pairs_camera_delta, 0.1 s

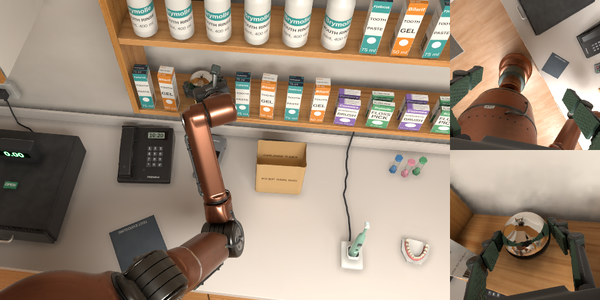R -69 -206 1462, -22 -39 89, 96 -26 13, 83. L -560 67 993, 3 54 84, 79 -53 31, 138. Camera 1488, -3 -53 -84

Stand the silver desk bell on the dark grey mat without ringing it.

R: position x=+1 y=+3 z=-2 rotation rx=+0.0 ry=+0.2 rz=+0.4 grip=-11 | L: position x=+0 y=+0 z=+0
